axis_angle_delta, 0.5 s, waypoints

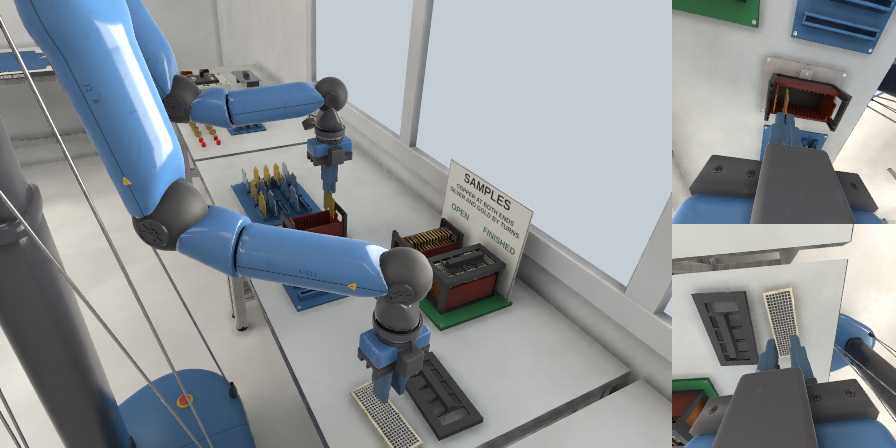R 396 -447 881, 0 0 -100, -99 -12 0, 20. L 517 63 957, 0 0 -100, -100 -1 0, 2. Base. Camera 122 -825 1478, 36 76 -54, 91 -41 2

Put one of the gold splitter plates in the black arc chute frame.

right position: 0.0 0.0 0.0
left position: 0.1 0.0 -1.5; rotation: -0.75 -0.66 -0.06 0.3; gripper: 0.0
base: 0.0 0.0 0.0
